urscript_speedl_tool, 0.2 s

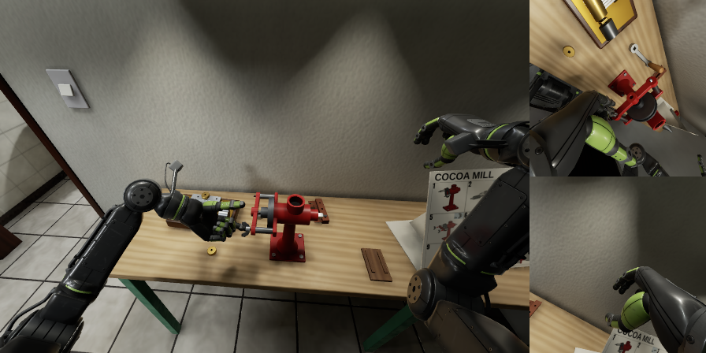R 365 256 398, 3 88 47, 6 -47 88, 46, tips 15 16 124, 24 77 126, 6 77 125, -10 40 66, -21 39 60. L -53 403 327, 100 -2 -8, -3 -99 -16, 71, tips 15 12 123, 14 -104 124, 6 -43 74, -10 -40 66, -22 -39 59. Base. Head 4 40. Camera 605, 0 64 77, 100 0 0

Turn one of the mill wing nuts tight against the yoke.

speedl(in_tool([-0.002, 0.001, 0.002, 0.00, 0.00, 0.00]), a=5) # right
rq_move(134) # right
set_thumb([0.000, 0.000, 0.000]) # right
set_index([0.000, 0.000, 0.000]) # right
set_middle([0.000, 0.000, 0.000]) # right
set_ring([0.000, 0.000, 0.000]) # right
set_little([0.000, 0.000, 0.000]) # right
speedl(in_tool([0.021, 0.085, 0.004, 0.00, 0.00, 0.00]), a=5) # left
rq_move(62) # left
set_thumb([0.000, 0.000, 0.000]) # left
set_index([0.001, 0.005, 0.001]) # left
set_middle([0.000, 0.000, 0.000]) # left
set_ring([0.000, 0.000, 0.000]) # left
set_little([0.000, 0.000, 0.000]) # left
set_base([0.000, 0.000, 0.00])
set_head([0.00, 0.00])
